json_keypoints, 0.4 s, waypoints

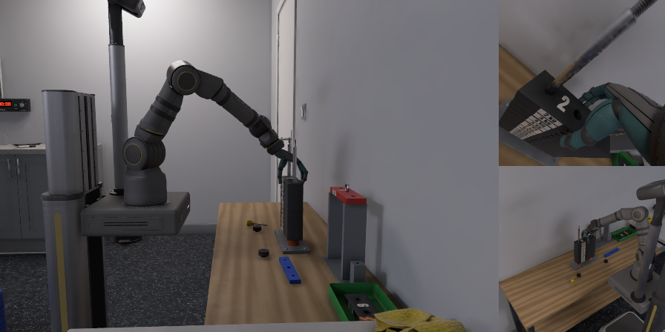R 535 108 222, 1 -2 -100, 99 -10 2, 62, tips 13 2 104, 20 77 105, 5 77 105. Base. Camera 351 -1188 438, 3 99 -13, 100 -3 0
{"arm": {"points": [533.7, 111.1, 342.3, 494.4, 112.7, 221.6, 576.4, 104.2, 223.0], "thumb": [12.7, 1.8, 104.4], "index": [20.1, 76.7, 105.4], "middle": [5.4, 76.9, 105.5]}, "base": [0.0, 0.0, 0.000]}

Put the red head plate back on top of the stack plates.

{"arm": {"points": [520.8, 111.7, 380.4, 480.3, 111.2, 260.1, 562.9, 111.5, 260.7], "thumb": [12.6, 2.1, 104.5], "index": [20.0, 77.1, 105.5], "middle": [5.4, 76.6, 104.8]}, "base": [0.0, 0.1, 0.000]}
